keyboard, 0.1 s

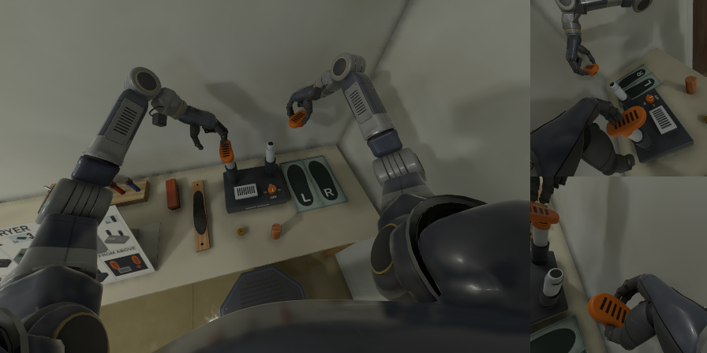R 127 440 571, 0 100 -1, -76 0 65, 41, tips 15 17 124, 24 74 125, 6 73 126, -10 43 56, -22 42 51. L -183 440 430, 3 100 -8, -95 0 -30, 59, tips 15 -10 125, 24 -84 126, 6 -83 125, -10 -40 62, -22 -39 58. Base. Camera 743, 0 83 56, 100 0 0

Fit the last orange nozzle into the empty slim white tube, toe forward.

R> x15 L> a10 s10 k1 q4 x1
